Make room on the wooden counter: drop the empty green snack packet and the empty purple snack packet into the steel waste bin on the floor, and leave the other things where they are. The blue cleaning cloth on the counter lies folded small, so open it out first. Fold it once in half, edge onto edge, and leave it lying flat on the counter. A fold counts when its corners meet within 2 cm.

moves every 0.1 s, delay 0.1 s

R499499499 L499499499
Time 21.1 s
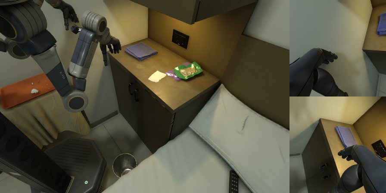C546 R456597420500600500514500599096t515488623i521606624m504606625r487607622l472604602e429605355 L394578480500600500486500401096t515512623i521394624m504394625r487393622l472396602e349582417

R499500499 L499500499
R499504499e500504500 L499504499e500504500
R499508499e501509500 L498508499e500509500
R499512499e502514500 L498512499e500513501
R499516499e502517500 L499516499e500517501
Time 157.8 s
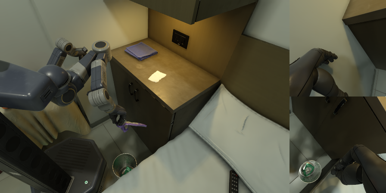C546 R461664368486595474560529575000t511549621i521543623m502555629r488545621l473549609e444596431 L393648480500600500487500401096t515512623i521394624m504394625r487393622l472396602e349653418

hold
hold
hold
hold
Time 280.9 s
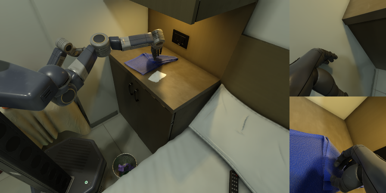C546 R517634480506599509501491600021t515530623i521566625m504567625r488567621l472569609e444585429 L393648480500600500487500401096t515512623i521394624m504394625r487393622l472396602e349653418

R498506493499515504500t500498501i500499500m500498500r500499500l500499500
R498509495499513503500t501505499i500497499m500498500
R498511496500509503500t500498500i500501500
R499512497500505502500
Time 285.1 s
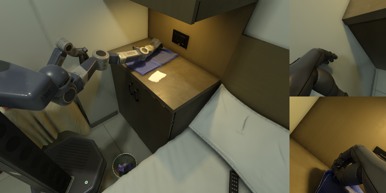C546 R525641530540567562536426556000t514549621i523556625m503556625r488551622l472553609e439611433 L394648480500600500486500401096t515512623i521394624m504394625r487393622l472396602e349653418

Rt501479504i499510500m501510500r500512500l500512500
R498497499t502476505i498510500m501510500r501508499l500509500
Rr500506500l501507500
Rt500490501i499502500m500502500r500504500
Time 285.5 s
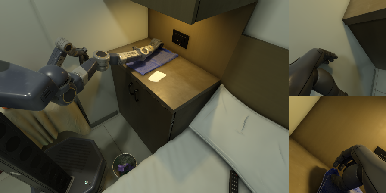C546 R525640530541567563536425556021t515531624i521566625m504567625r488564621l472566609e439611433 L393648480500600500487500401096t515512623i521394624m504394625r487393622l472396602e349653418

Rt500491501m500499500
Rt500491501
hold
Rt500491501
hold
Rt500491502
R498493497500500501500t500488502i500503500m500503500r500503500l500503500
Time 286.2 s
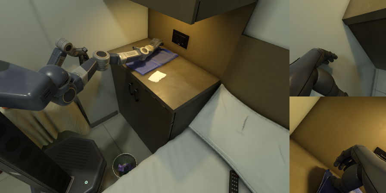C546 R525640530541566563536425556023t515528623i521566625m504566625r488567622l473568609e439611433 L393648480500600500487500401096t515512623i521394624m504394625r487393622l472396602e349653418

R497478495499500502500t500487502
R494470488498501505500t500483500i500508500m500508500r500508500l500508500
R489474477497503511500t500490499l500507500e479453505
R484484469495503516500t500499499i500507500m500507500r500507500l500507500
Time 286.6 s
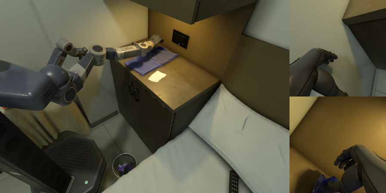C546 R523631524536571560544430557047t515511625i521573625m504573625r488574622l473576609e432597436 L394648480500600500487500401096t515512623i521394624m504394625r487393622l472396602e349653418

R482491467494503517500t500501499i500507500m500507500r500507500l500507500
R482495467494503517500t500499500i500508500m500509500r500509500l500509500e485462494
R483495468495503518500t500495500i500509500m500509500r500509500e485473495
R484496467495504518500i500506500l500506500e485482497
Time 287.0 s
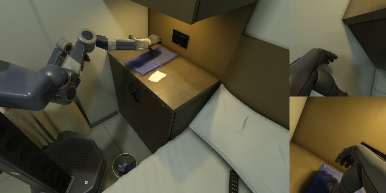C546 R515628510518583553562449559057t515511624i521583625m504583625r488583622l472586610e424580434 L393648480500600500487500401096t515512623i521394624m504394625r487393622l472396602e349653418

R484497466494504517500t500491500i500510500m500509500r500509500l500506499e485490499
R484498466494503517500t500495500i500505500m500505500r500505500e487493499
R485498467494503517500t500488500i500511500m500512500r500511500l500509496e491495499
R485500467494503517500t500495500i500504500m500504500r500504500l500505498e492501501
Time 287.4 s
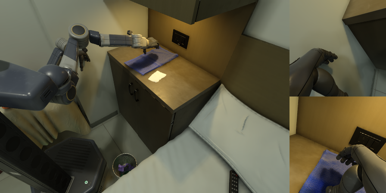C546 R507628496498589545576472559074t515502624i521592625m504592625r488592622l472592608e418575433 L393648480500600500487500401096t515512623i521394624m504394625r487393622l472396602e349653418

R485500467495504517500t500489500i500511500m500511500r500510500l500510495e493506503
R487500474496503514500t500491499i500506500m500509500r500509500l499509496e496506503
R493499487i500505500e500505502
Ri500503499e502503501
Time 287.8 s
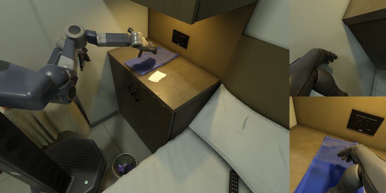C546 R502629485483590540582491556096t515490624i521602625m504603625r487604622l472601604e415577434 L393648480500600500487500401096t515512623i521394624m504394625r487393622l472396602e349653418

hold
hold
hold
R508510507
R517522514
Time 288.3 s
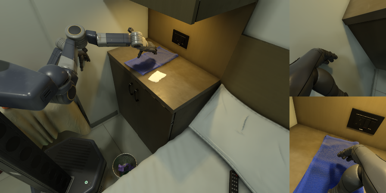C546 R502629485483590540582490557096t515489623i521601626m504604625r487604622l472602604e417578434 L393648480500600500487500401096t515512623i521394624m504394625r487393622l472396602e349653418

R518527515
R514523512500500500500
R507517506e512512501
R500511503e504507501
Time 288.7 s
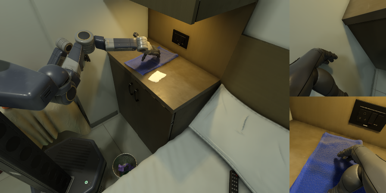C546 R510640492482590539582491557096t515489623i521601626m504604625r487604622l472602604e425586436 L394648480500600500487500401096t515512623i521394624m504394625r487393622l472396602e349653418

R489505511500501500500e493504502
R479501521500502500500
R473500526t500501500
R473500526500501499500
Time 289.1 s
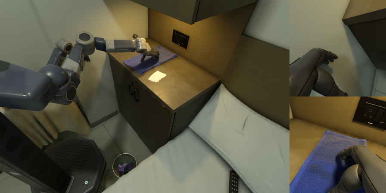C546 R505642498483590540583491556096t515489623i521601626m504604625r487605622l472602604e419588437 L393648480500600500487500401096t515512623i521394624m504394625r487393622l472396602e349653418

R473500526500502500500
R473500526500502500500e483505502
R473500526e484505501
R473500527501502500500e486508502
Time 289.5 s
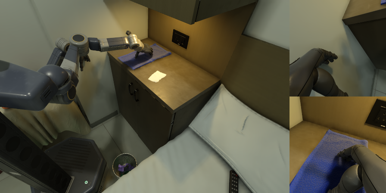C546 R494642509484590540584491554096t515489623i521601626m504604625r487605622l472602604e412590437 L393648480500600500487500401096t515512623i521394624m504394625r487393622l472396602e349653418

R473500527e485510501
R473500526500502500500e489511502
R474500525r500500499e490513501
R475500524500501499500e492512501
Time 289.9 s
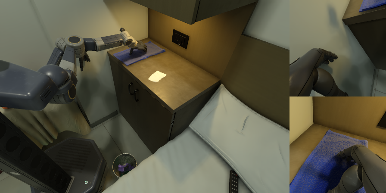C546 R483642520485590540585491551096t515489623i521601626m504604625r487605622l472602604e406594438 L393648480500600500487500401096t515512623i521394624m504394625r487393622l472396602e349653418

R484500515t501501500
R492500505t501502500
Rt501504500r500500501
R499500499
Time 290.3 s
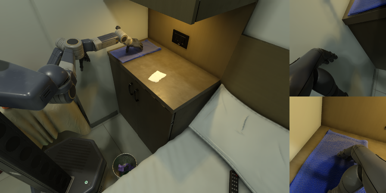C546 R477642526486590540586491551096t516490623i521602626m504604625r487605621l472602604e405595438 L393648480500600500487500401096t515512623i521394624m504394625r487393622l472396602e349653418

R499498499
R498486499500498499500m500501500l500502499
R495473498500495499500t499504502i500501500m500498500r501497500l500499500
R490475497499490497500t499500502r500497500l500499500
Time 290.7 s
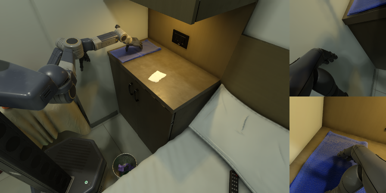C546 R476637526485591540584490554094t516494623i521602626m504605625r487605622l472603603e404592438 L394648480500600500487500401096t515512623i521394624m504394625r487393622l472396602e349653418

R486486496498485495500t499501501i500499500m500497500r500497500l500498501e498494499
R484494496498482495500t499501500m501500500r500497500l500499501e497505500
R484496497498482495500t500509501i500498500m500499500r500496500l500497502e499506501
R484497496497482495500t500502500m500497500r500498500l500502499e500507501
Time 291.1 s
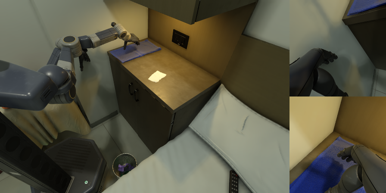C546 R470633524483593533567487573090t515497625i521600626m504602625r488600622l472600605e403592437 L393648480500600500487500401096t515512623i521394624m504394625r487393622l472396602e349653418

R483497496498482495500t500503500i500495500m500495500r500495500l500497501e500506501
R483498496498482495500t500501499m500495500r500495500l500496502
R484497496498482495500t500503500i500496500m500495500r500495500
R485497496498482495500t500503500i500496500m500495500r500495500l500495502
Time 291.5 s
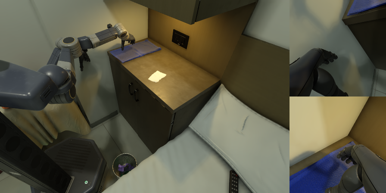C546 R463633522482595525543485589080t515500625i521595626m504597625r488595622l472596607e402592437 L393648480500600500487500401096t515512623i521394624m504394625r487393622l472396602e349653418

R484498495497482495500t500504500i500496500m500495500r500495500
R483498496497482495500i500496500m500495500r500495500
R483497496498482495500t500503500i500493500m500495500r500495500l500494501e505495500
R483497496498483495500t500504500i500496500m500495500r500495500e503494499
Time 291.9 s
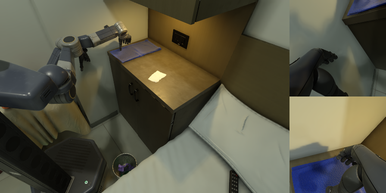C546 R456632520484597516516486598071t515504625i521590626m504590625r488589622l472590609e403591437 L393648480500600500487500401096t515512623i521394624m504394625r487393622l472396602e349653418

R483498496498483495500i500494500m500495500r500495500l500493501
R483498496497482495500t500504500m500495500r500495500l500496500
R484498496497482495500t500506500i500493500m500495500r500495500l500495500
R484498495498482495500t500504500i500496500m500495500r500495500l500496500
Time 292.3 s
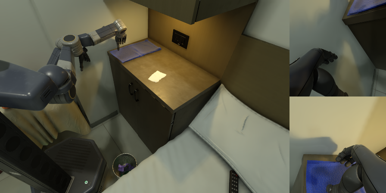C546 R449632519489599509488490599060t515509625i521583626m504584625r488582622l472583609e405590437 L393648480500600500487500401096t515512623i521394624m504394625r487393622l472396602e349653418

R483498495498482495500t500506500i500495500m500495500r500495500l500495500
R483497496498483495500i500495500m500495500r500495500l500496500
R483498496498483495500t500507500i500495500m500495500r500495500l500495500
R483498496497482495500t500504500i500494500m500495500r500495500l500496500
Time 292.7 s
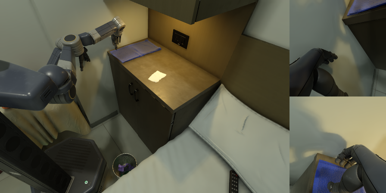C546 R443631517495600504462495592047t515515625i521577626m504578625r488576622l472577609e406589437 L393648480500600500487500401096t515512623i521394624m504394625r487393622l472396602e349653418

R483498496497483495500t500504500i500494500m500495500r500496500l500497500e507496500
R489498496499489497500t500504500m500495500e504497500
Rt500505500
Rt500510498i500495499m500498499
